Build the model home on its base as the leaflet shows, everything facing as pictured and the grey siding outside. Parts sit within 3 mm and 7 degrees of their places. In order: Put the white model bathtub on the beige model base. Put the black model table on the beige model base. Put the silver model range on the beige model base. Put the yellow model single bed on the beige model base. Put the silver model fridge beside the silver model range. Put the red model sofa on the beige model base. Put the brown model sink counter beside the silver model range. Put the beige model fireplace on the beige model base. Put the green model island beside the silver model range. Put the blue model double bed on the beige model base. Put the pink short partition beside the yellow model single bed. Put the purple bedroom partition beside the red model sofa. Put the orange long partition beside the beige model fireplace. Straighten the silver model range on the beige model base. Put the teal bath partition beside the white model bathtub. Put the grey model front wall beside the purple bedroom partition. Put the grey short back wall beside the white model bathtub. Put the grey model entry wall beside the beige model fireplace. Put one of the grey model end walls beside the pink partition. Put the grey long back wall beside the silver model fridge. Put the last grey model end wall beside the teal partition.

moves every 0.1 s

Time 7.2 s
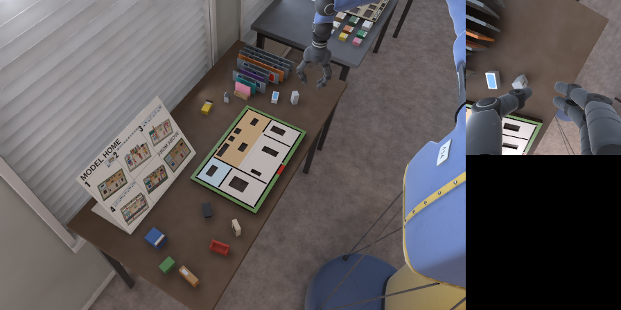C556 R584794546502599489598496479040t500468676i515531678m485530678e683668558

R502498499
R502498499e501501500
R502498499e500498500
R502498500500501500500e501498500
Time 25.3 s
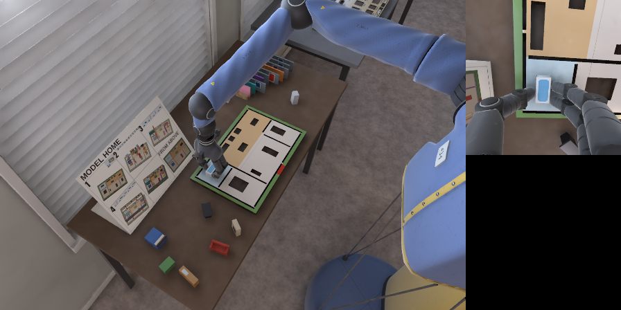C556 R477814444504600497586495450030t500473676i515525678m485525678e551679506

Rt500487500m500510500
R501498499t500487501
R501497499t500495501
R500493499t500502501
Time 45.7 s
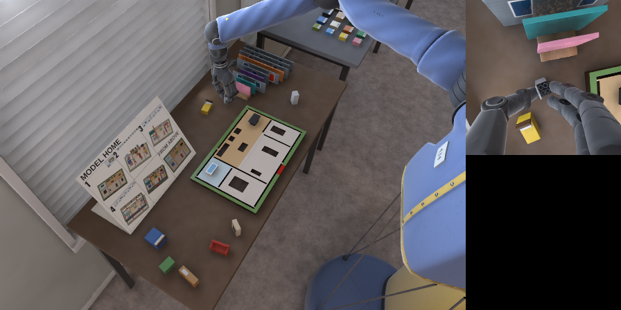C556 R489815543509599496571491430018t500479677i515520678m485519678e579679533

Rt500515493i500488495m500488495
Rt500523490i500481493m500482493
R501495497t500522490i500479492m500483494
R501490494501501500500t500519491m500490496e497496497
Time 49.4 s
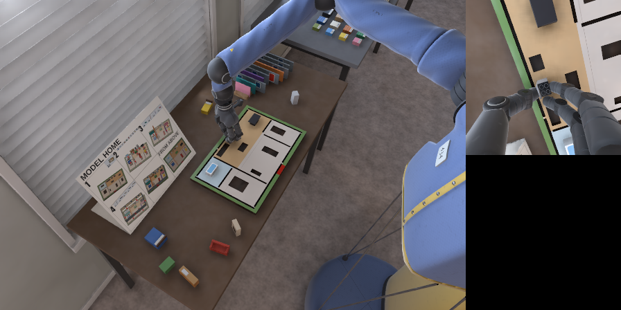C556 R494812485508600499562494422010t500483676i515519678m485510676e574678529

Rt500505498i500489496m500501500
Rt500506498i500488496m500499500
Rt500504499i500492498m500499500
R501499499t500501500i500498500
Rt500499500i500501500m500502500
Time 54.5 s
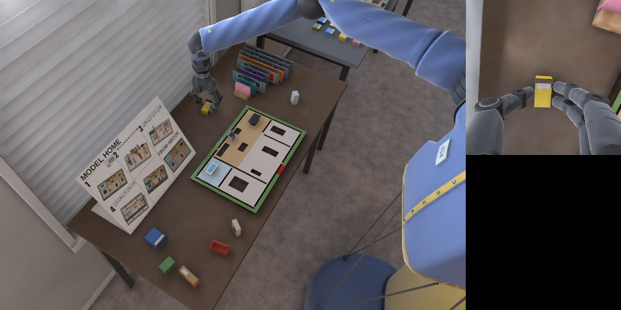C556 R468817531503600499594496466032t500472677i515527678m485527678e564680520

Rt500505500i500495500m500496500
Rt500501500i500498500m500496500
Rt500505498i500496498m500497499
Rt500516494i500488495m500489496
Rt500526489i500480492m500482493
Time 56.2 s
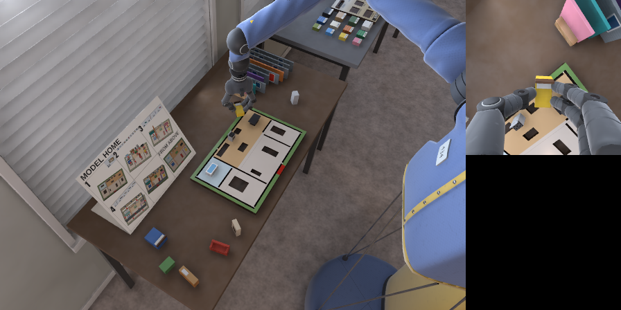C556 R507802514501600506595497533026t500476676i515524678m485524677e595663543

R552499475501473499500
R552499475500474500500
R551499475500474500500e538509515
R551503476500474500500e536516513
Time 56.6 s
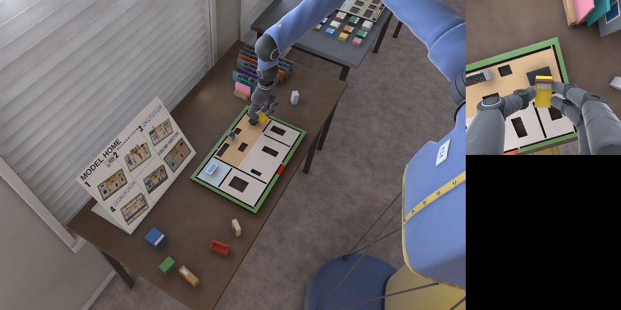C556 R530802504497600508573497568026t500476676i515524678m485524677e612666551

R545506479500478500500e530514510
R535510483500483500500
R524513488500488500500
R512513494500494500500
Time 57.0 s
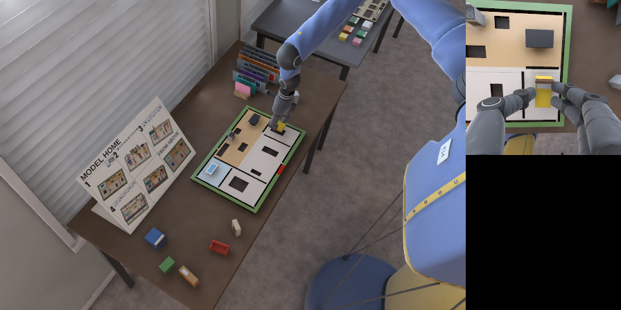C556 R546807498494600508552496585026t500476676i515524678m485524677e622670554

R504510497
R501504499
hold
R501498498
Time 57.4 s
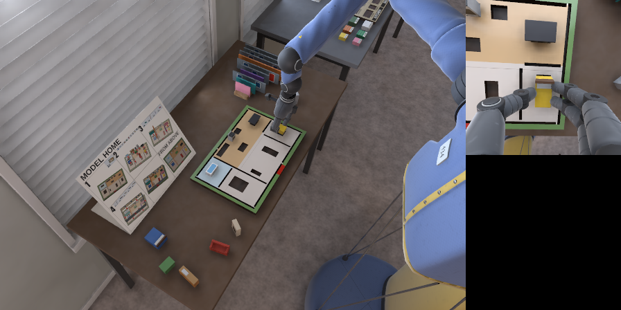C556 R547810497495600507551497586026t500476676i515524678m485524677e622672554

hold
hold
hold
R499499500
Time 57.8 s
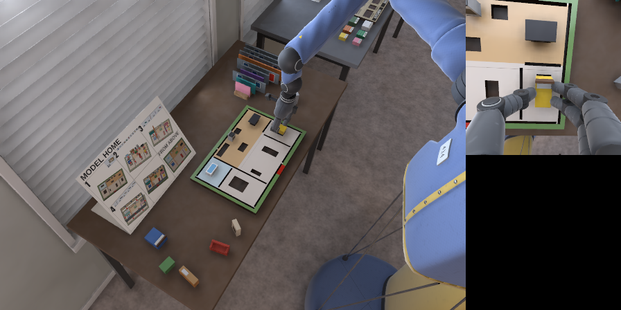C556 R547810497495600507551497586026t500476676i515524678m485524677e622672554

R498500500500500499500
R498501500501500498500
R499501499
R501502499
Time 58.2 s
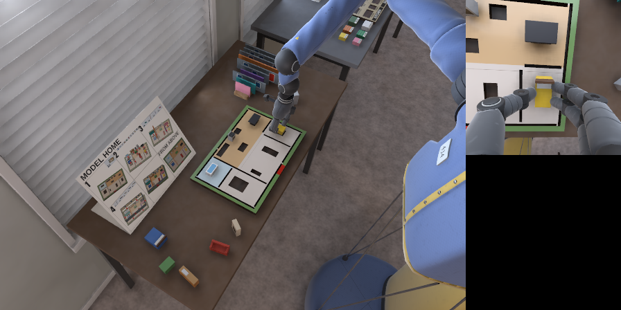C556 R546811497496600508551495586026t500476676i515524678m485524677e620672553

R502503499
R503503498
R504503497499500500500
R502502498498500498500
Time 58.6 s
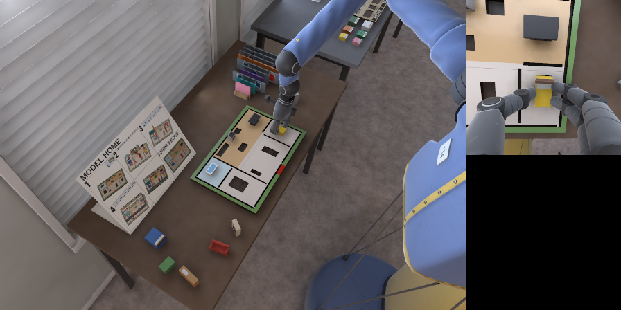C556 R547813497497600507551496586026t500476676i515524678m485524677e620673553

R499502500497500495500
R499502500497500494500
R499501499
hold
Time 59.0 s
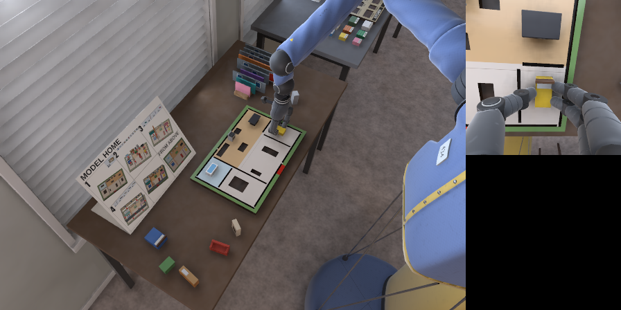C556 R546814497503600504551495586026t500476676i515524678m485524677e617673552

R500499499500500500500
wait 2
R500498499t500513496i500489497m500489497
Rt500499500i500499500m500499500
Rt500499500i500501500m500501500
R501498499t500498500i500503500m500503500
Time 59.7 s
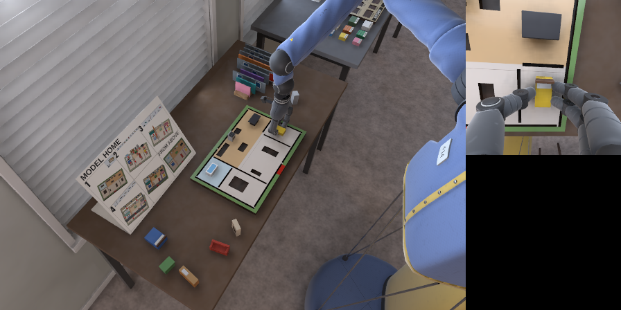C556 R546814498503600504550495586029t500474676i515525678m485526678e617673552

Rt500497500i500503500m500504500
Ri500503500
Rt500497500m500501500
hold
Ri500501500m500501500
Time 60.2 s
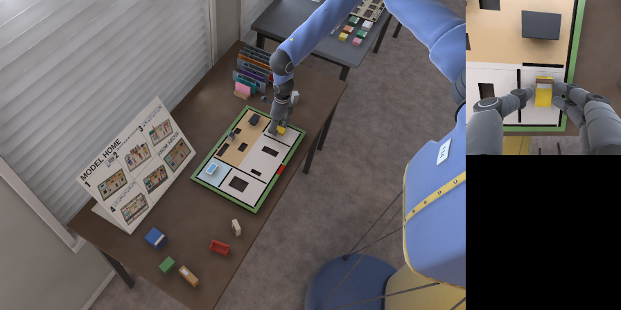C556 R546814498503600504550495586036t500470676i515529678m485529678e617673552

R500497499t500499500
R500492499
R501487499t500499500e503494501
R503480503500503500500e508490502
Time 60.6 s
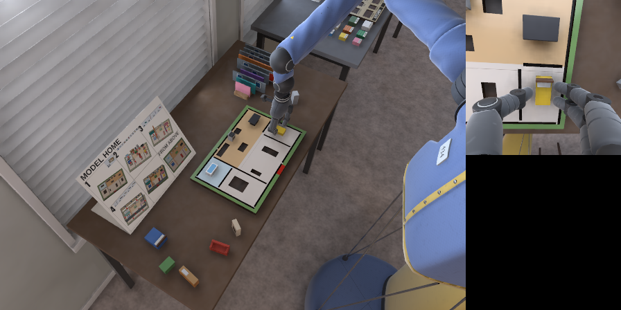C556 R546811498503600504551495586038t500469676i515529678m485530678e617672552

R507475509500506500500
R514476523500512500500
R520480537500519500500
R525489546500524499500
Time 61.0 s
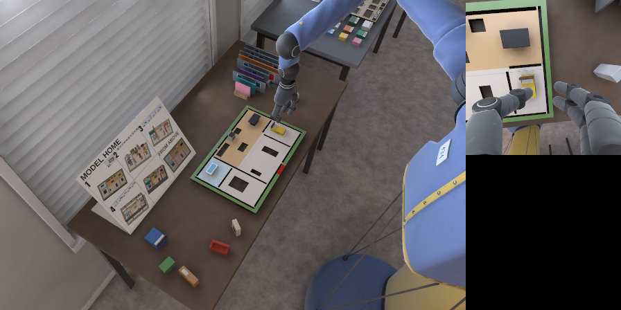C556 R552802508503600503566496575038t500469676i515529678m485530678e632669556

R526495550501526500500e545502506
R526497549501526500500
R525498547501526500500
R522499541501522500500
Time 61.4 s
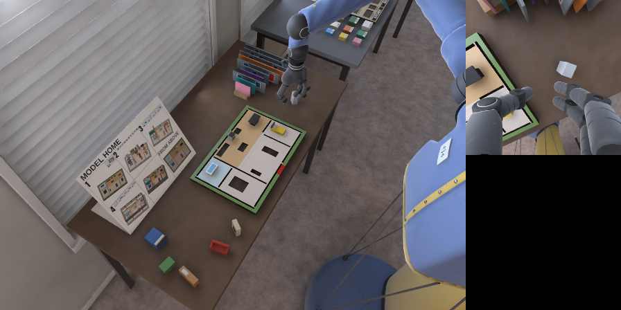C556 R562801531504600501590496543038t500469676i515530678m485530678e652670559

R518498533501517500500
R513498523501512499500
R509498514501508499500
R504498507501505500500
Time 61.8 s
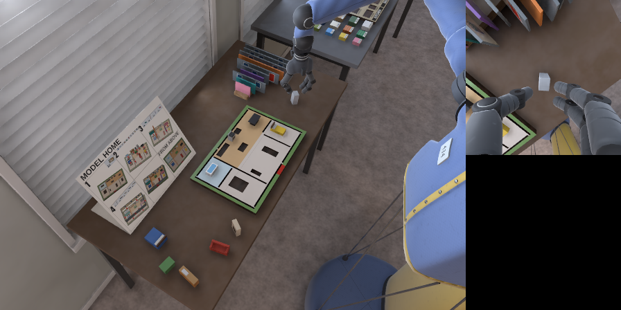C556 R568801543505600500597495524038t500469676i515530678m485530678e661672559

hold
R501499499
hold
hold
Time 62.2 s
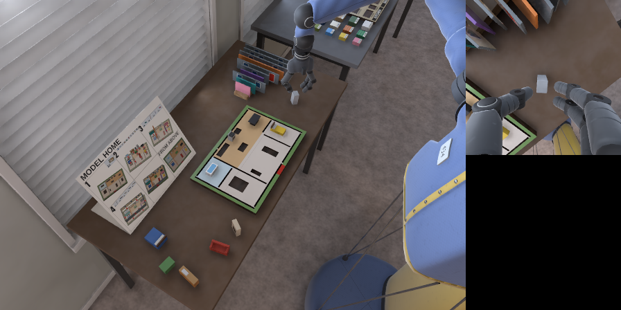C556 R568801543505600501597495522038t500469676i515530678m485530678e662672559

hold
R500505500m500499500
R500512502
R500517501e494501500
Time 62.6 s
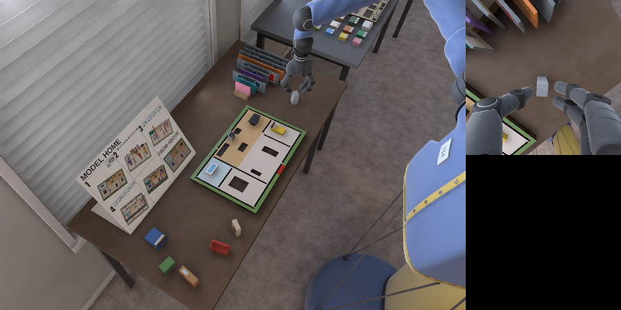C556 R568805544505600501597495522038t500469676i515530678m485529678e661672559

R500519500e491502499
R501516499e493503500
R502512499
R501505499500500501500
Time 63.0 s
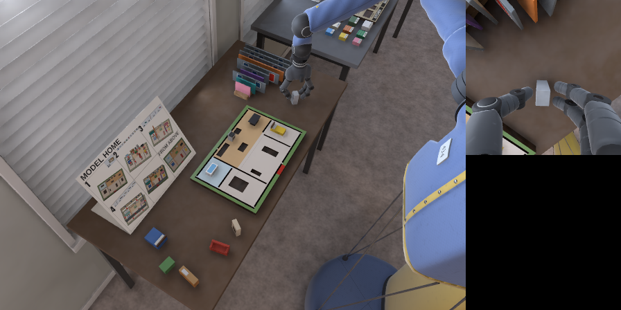C556 R568812544505600501597495523038t500469676i515530678m485529678e658673559

hold
hold
R500499499
hold
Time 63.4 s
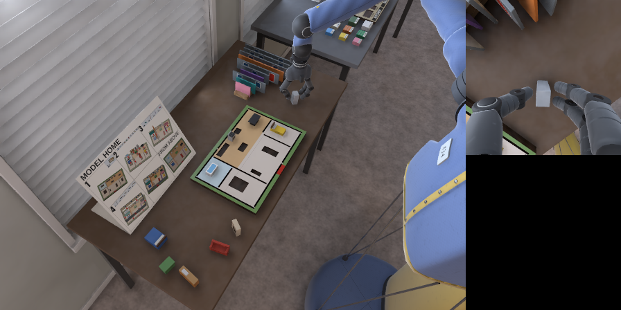C556 R568813544504600501597496523038t500469676i515530678m485529678e658673559

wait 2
Rt500504500i500494500m500495500
hold
Rt500504500m500495500
Rt500504500i500494500m500495500
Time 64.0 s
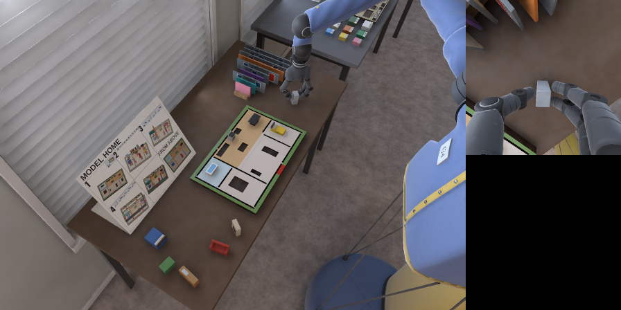C556 R568813544504600501597496523029t500473676i515524678m485525678e658673559

Rt500504500i500494500m500495500
Rt500504500i500494500m500495500
Rt500504500i500494499m500495500
R501498498t500499500i500499499m500499500
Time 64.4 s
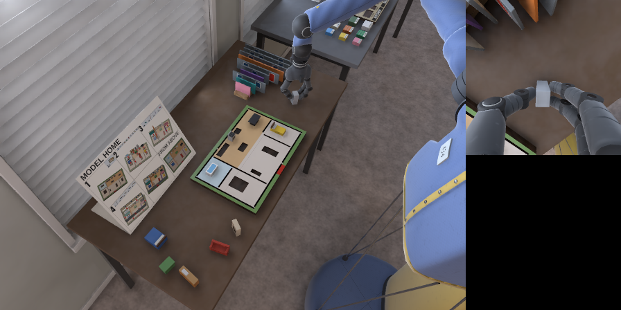C556 R568813544504600501597496523021t500476677i515519679m485520678e658673559

Rt500510497i500492497m500493498
Rt500520492i500485494m500486494
Rt500528487i500479491m500480491
Rt500526488
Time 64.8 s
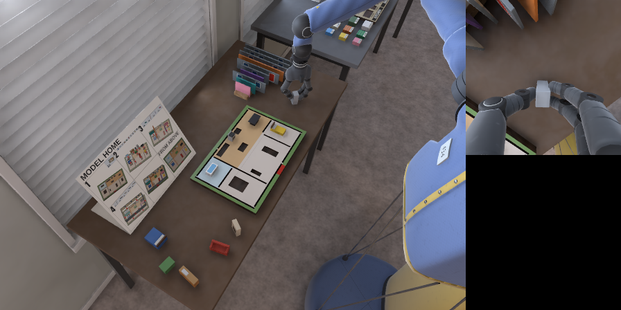C556 R568813544504600501597496523018t500478676i515518678m485519678e658673559

R498495499t500526488i500478491m500480492
R494490498500501500500
R486487497501504500500
R474487496501506500500
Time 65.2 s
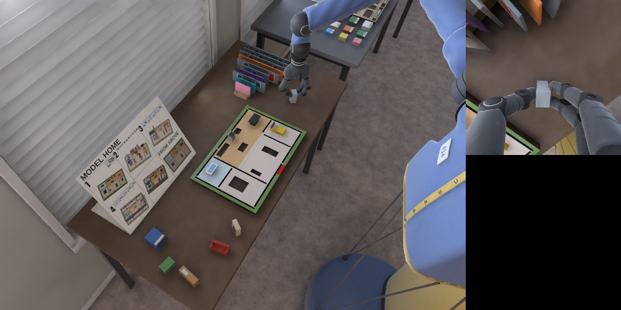C556 R565810544504600501598496520018t500478676i515518678m485519678e656673559

R462488494501509500500
R452489491502512500500e451493496
R446491488502513500500
R443493483502514500500
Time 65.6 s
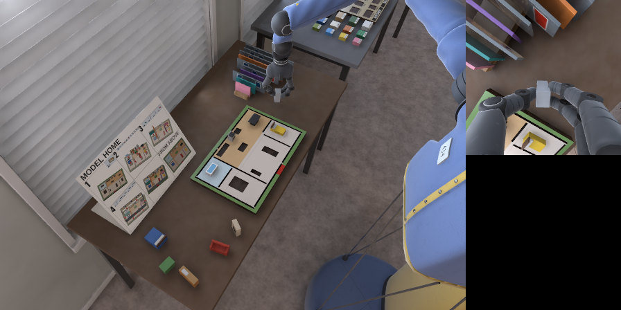C556 R544805540504600502600496503018t500478676i515518678m485519678e635670557

R446495476502515500500
R448496469502516501500e444500485
R453498463503516501500
R458498457503516500500
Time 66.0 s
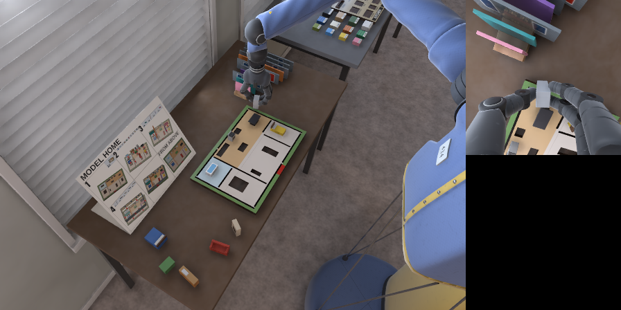C556 R521805527505600504598496479018t500478676i515518678m485519678e610670550

R464498452502515500500
R469498450502514500500
R475499453501512500500e461505481
R481498460501510500500
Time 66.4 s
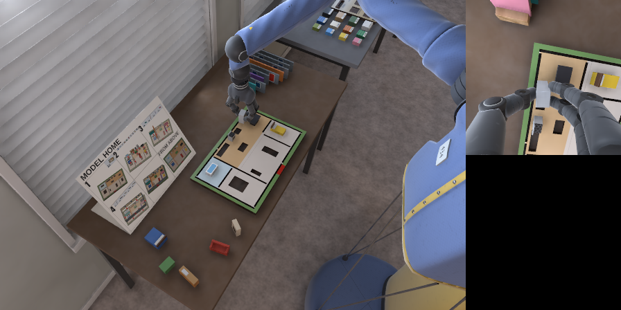C556 R507805505507600505591496458018t500478676i515518678m485519678e591672541

R487498469501508500500
R492499478500505500500
R495499487500503500500
R498499494
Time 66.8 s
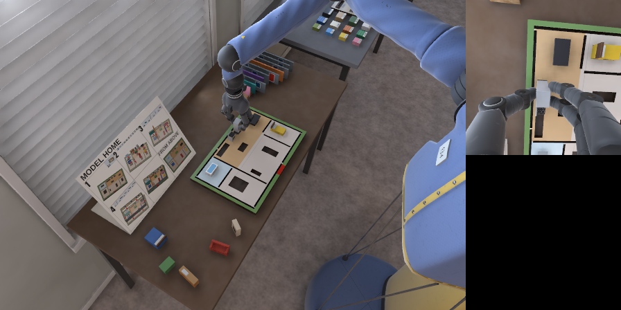C556 R503805495508600505586496450018t500478676i515518678m485519678e584674536

hold
hold
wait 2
R501499500
R502501502499500500500
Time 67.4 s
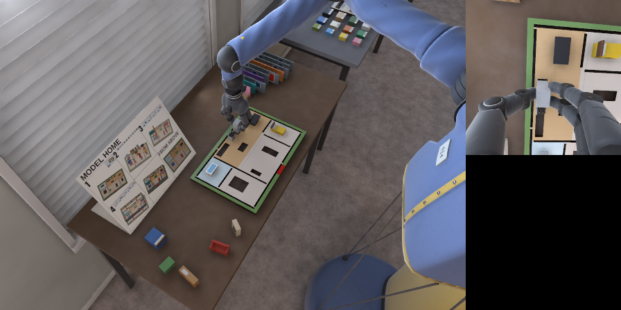C556 R503805495508600505586496450018t500478676i515518678m485519678e583674536

R503502502
R503502501
R502502500
R500502498
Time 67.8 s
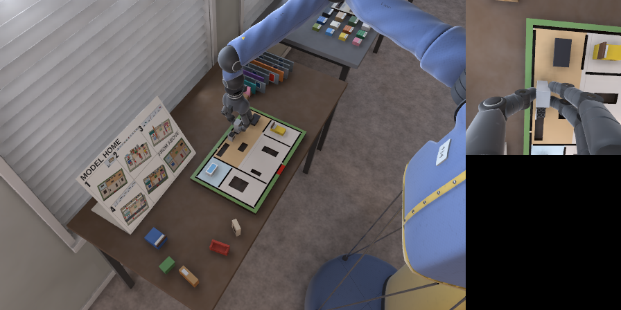C556 R504807496508600504586495450018t500478676i515518678m485519678e585675537

R499503497
R499503496499500501500
R500502497498500501500
R502502500496500502500
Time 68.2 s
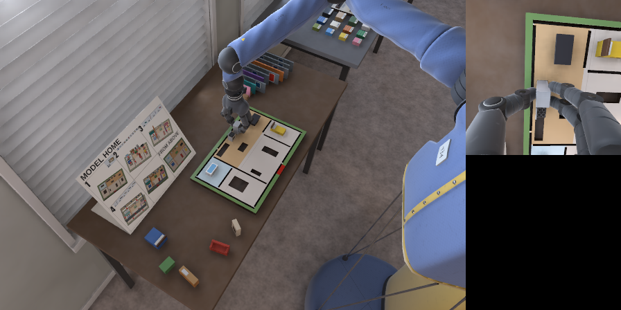C556 R503809496507600502586495450018t500478676i515518678m485519678e585676537

R503502502494500504500
R503501502495500504500
R502500501
hold
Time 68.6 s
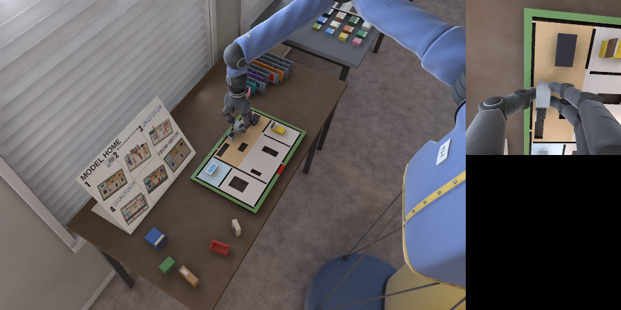C556 R504810496503600496587496450018t500478676i515518678m485519678e590678540

hold
Rt500516494i500487496m500487496
R501499499t500503499i500498499m500498499
Rt500499500i500501500m500501500
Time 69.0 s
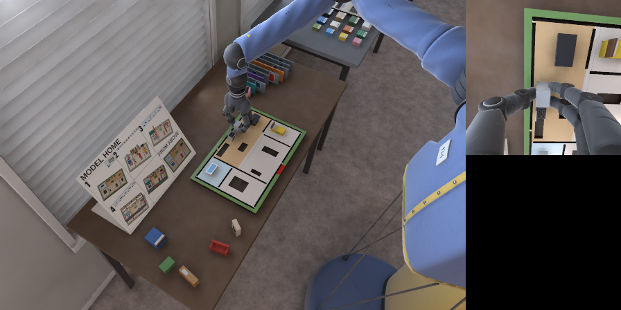C556 R504810497503600496587496450020t500477676i515520678m485520678e591678540

Rt500498500i500502500m500502500
Rt500497500i500503500m500503500
Rt500494500i500508500m500507500
Rt500490500i500511500m500510500
Rt500494500i500508500
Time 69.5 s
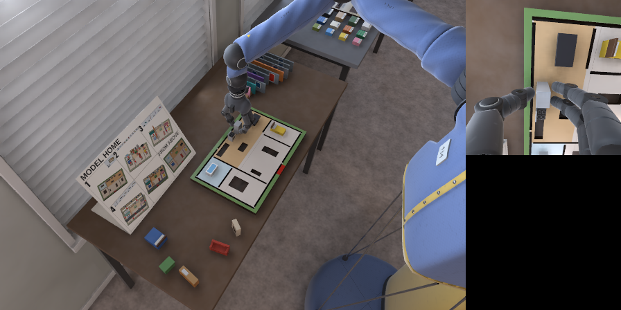C556 R504810497503600496587496450033t500471676i515526678m485526678e591678540

R501497499
R500496499
R500492499
R501487498
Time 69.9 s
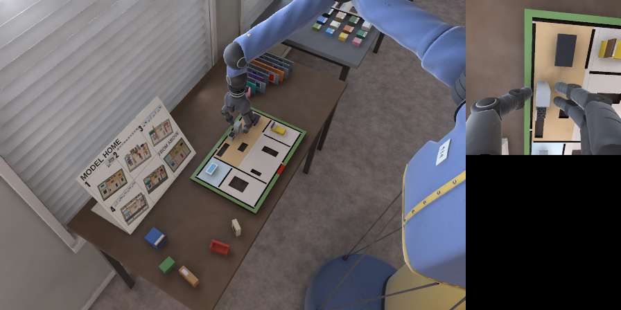C556 R504809497503600496587496450041t500468676i515530678m485531678e591677541

R501478498e500488501
R500470497
R498466488500503500500
R498470475500507499500
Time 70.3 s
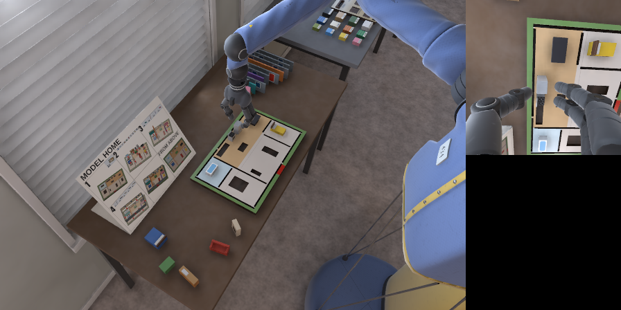C556 R503797494502600496586496448041t500468676i515530678m485531678e592671541

R495481458500512499500
R492493445501517499500
R492499440501518499500e465492479
R492499439500518500500e465491476
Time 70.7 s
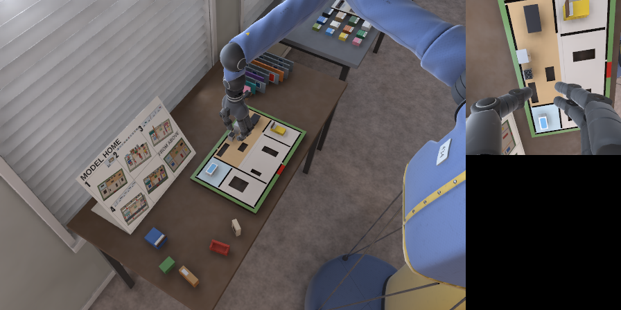C556 R501793473503600497571496430041t500468676i515530678m485531678e581669534

R492497439500518500500e468501478
R494499440500518500500e469510477
R493498440500518500500e467508475
R493501440500518500500e467511472
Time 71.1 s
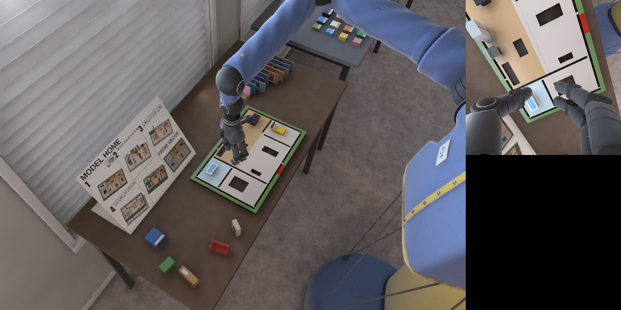C556 R498793446502600497549496413041t500468676i515530678m485531678e566670523

R491498439500518500500
R493500439500518500500e466502466
R492498440500519500500
R493498440499518500500
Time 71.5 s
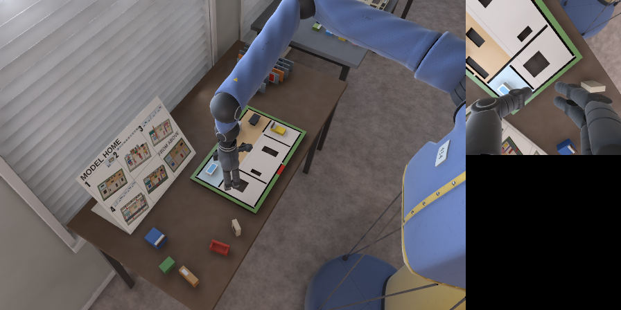C556 R495793420501600497522497403041t500468676i515530678m485531678e551672507

R493501440499518500500e469502461
R493502441500518500500e468501456
R493503439500518501500e471509456
R493507440500518501500e473502453
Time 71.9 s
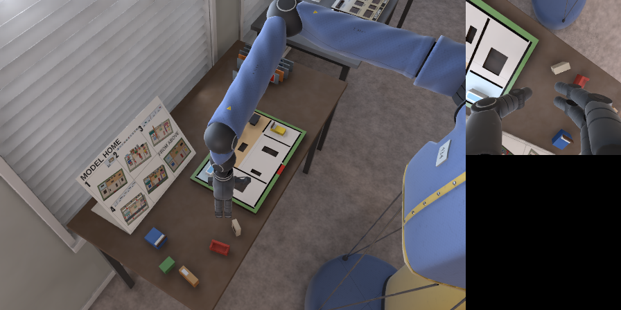C556 R492794393500600497494497400041t500468676i515531678m485531678e538674487

R493509443500517500500e474500450
R493512447500516500500e480511456
R496519458499513501500e485521465
R498522471499509501500
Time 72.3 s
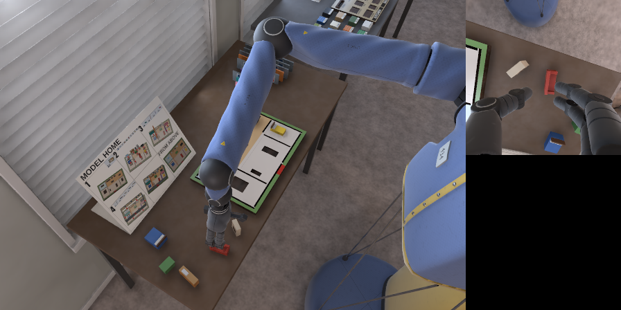C556 R490801370500600497470497405041t500468676i515531678m485531678e529678466

R498517486
R501516496
R502508500
R501502499500500500500
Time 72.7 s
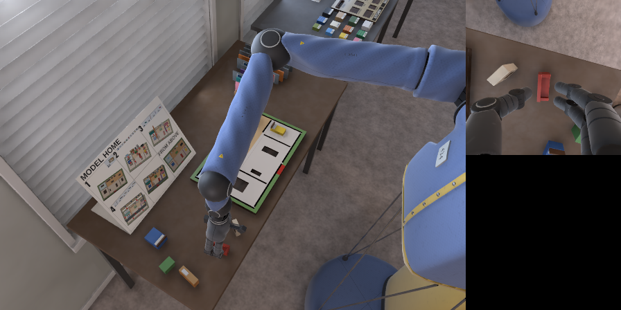C556 R489808367499600496467496406041t500468676i515531678m485531678e528683463

hold
hold
hold
hold
hold
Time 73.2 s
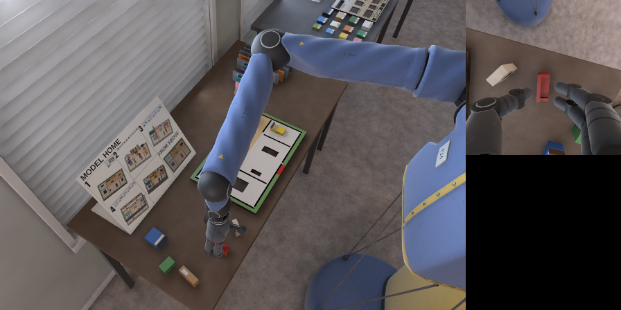C556 R489808367499600496467496406041t500468676i515531678m485531678e528683463

R502499500
hold
hold
hold
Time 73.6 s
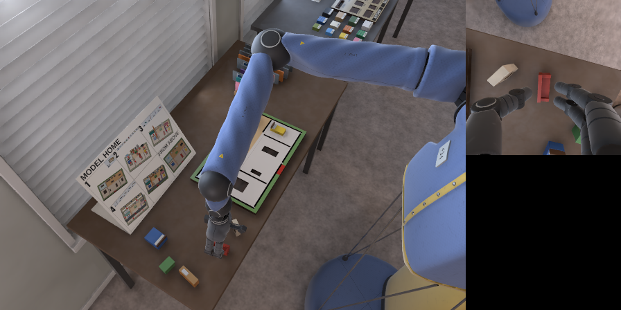C556 R489808367499600496467496406041t500468676i515531678m485531678e528683463

R500505498
R499510497500501501500
R499515497
R500516499
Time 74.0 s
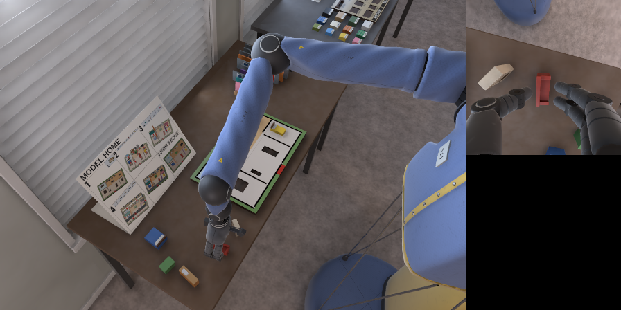C556 R489813366499600496466496406041t500468676i515531678m485531678e528686462

R501514499
R501509499
R501505499
hold
